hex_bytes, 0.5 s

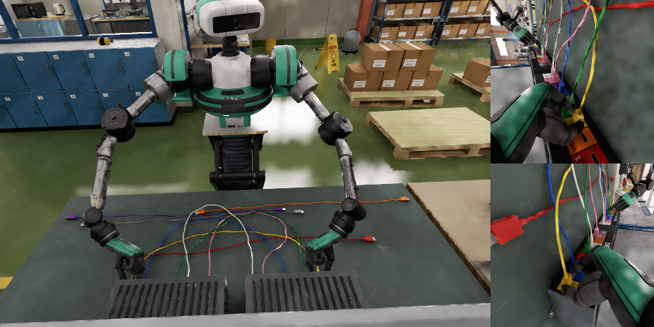R -369 747 439, 4 70 -72, 98 13 18, 5, tips 19 34 124, 16 62 125, 7 45 63, -10 44 55, -22 42 51. L 198 748 451, -3 71 -70, 99 -8 -12, 5, tips 20 -33 124, 16 -61 125, 7 -45 63, -10 -43 56, -22 -41 51. Base. Camera 795, -2 59 81, 100 3 0

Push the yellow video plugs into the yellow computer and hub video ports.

800800800800800800FFF7ED800800800800800800800800800800800800800800800800800800800800FFF800800800800800800800800800800800800800800800800800800
